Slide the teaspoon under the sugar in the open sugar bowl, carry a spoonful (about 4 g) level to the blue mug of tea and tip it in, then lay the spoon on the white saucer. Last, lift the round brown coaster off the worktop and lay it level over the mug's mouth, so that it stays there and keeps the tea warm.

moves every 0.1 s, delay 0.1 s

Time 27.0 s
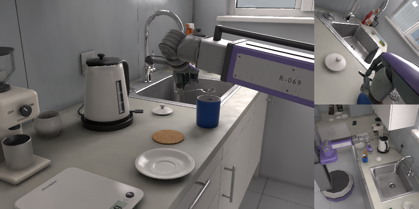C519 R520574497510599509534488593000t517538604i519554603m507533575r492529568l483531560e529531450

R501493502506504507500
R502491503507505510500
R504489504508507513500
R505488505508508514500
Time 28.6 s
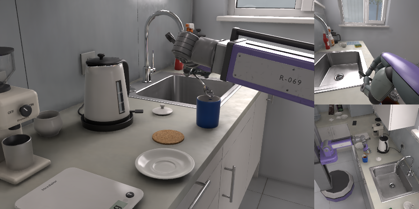C519 R529558505479575563585482549000t517538604i519554603m507533575r492529568l483531560e537532442

R509494498511511506500
R507495498510509505500
R506495497509508505500
R506496497508508504500
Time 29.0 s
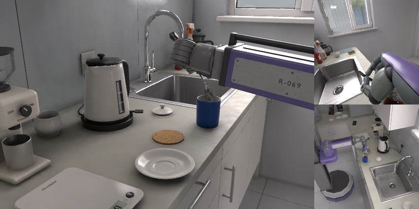C519 R533555504485560579594484530000t517538604i519554603m507533575r492529568l483531560e536536440

R506497497507507503500
R505497497507506503500
R504497497506505503500
R503498498505504502500
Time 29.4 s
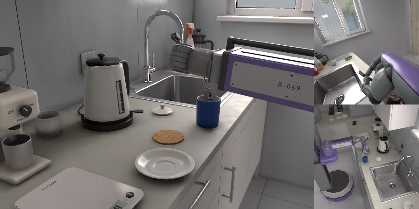C519 R535554503490550586597486519000t517538604i519554603m507533575r492529568l483531560e535538438

R503499499503503501500
R502499499502502501500
hold
hold
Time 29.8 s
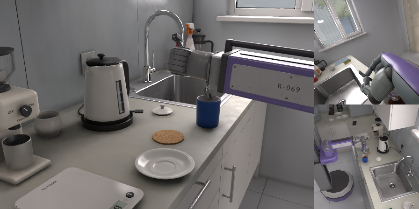C519 R536553502492546588598487515000t517538604i519554603m507533575r492529568l483531560e534539438

R501499500
hold
hold
hold
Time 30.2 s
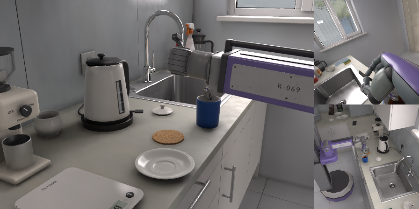C519 R536553502493546589598487515000t517538604i519554603m507533575r492529568l483531560e534538438

hold
hold
R501489500
R499479498
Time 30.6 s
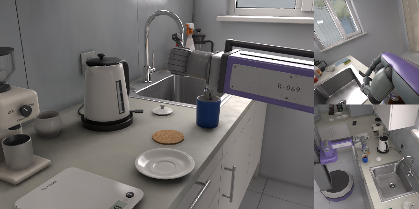C519 R536553502493546589598487515000t517538604i519554603m507533575r492529568l483531560e534538438

R491481489496498498500
R482492478491495496500
R476505470488493494500
R475516466486493494500
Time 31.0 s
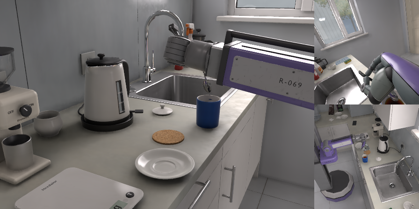C519 R532547497491552585597485519000t517538604i519554603m507533575r492529568l483531560e532532435

R474521465486493493500
R475522464486492492500
R475523464486491492500
R476522465487491492500
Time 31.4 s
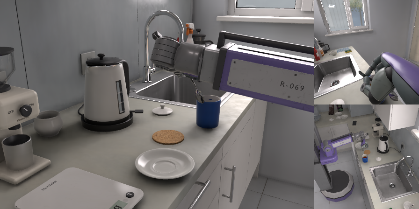C519 R519557480489570571592480534000t517538604i519554603m507533575r492529568l483531560e523533422

R474522465487491491500
R473521465487491490500
R473520466487490491500
R473520465487489492500
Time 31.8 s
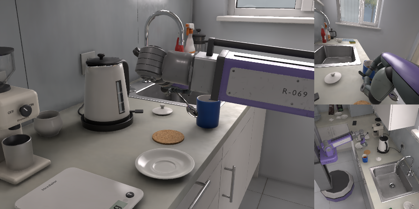C519 R508566465491583555583476550000t517538604i519554603m507533575r492529568l483531560e514536412

R474518464487489493500
R475517462487489494500
R476516461486489495500
R478515461486489495500
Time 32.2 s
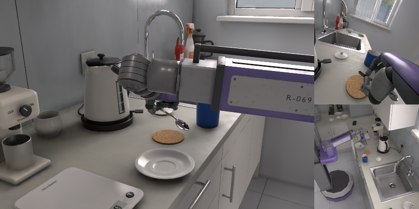C519 R497575448492592538571478567000t517538604i519554603m507533575r492529568l483531560e507537403

R480517463487490496500
R483520467488491497500
R488523474491493497500
R493523483494495498500
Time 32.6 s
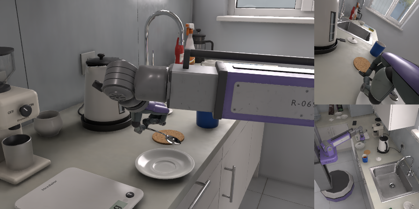C519 R488583432494598520560487579000t517538604i519554603m507533575r492529568l483531560e502540395

R497519491
R500513497498499500500
R501506500
R501502501
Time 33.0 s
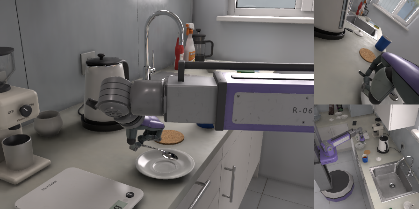C519 R487590428495598517557489581000t517538604i519554603m507533575r492529568l483531560e501544393

hold
hold
R501506501
R501512502
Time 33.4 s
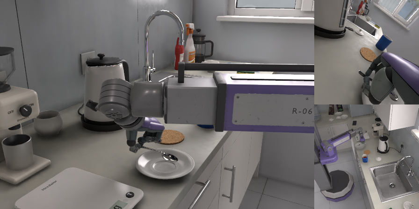C519 R487591428495599516557489581000t517538604i519554603m507533575r492529568l483531560e501546394

R501512502
R501507501
hold
hold
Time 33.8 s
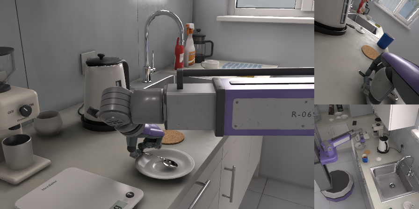C519 R487596429495599516557489581000t517538604i519554603m507533575r492529568l483531560e501549394

hold
Ri501497498
Rt501499501i500502500m500501503r499500503l500500503
Rt500495501i499507501m500502506r499501506l499501509
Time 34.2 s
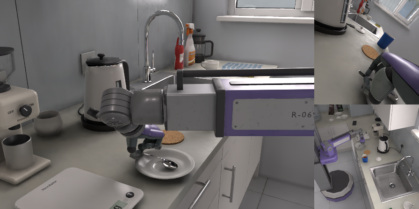C519 R487596429495599516557489581000t517538604i520554603m507533575r492529568l483531560e501549394

Rt500494501i499509502l499502507
Rt500495500i499507501r500501503l500501505
Rm500501503r500501503l500501504
Rm500501503r500501503
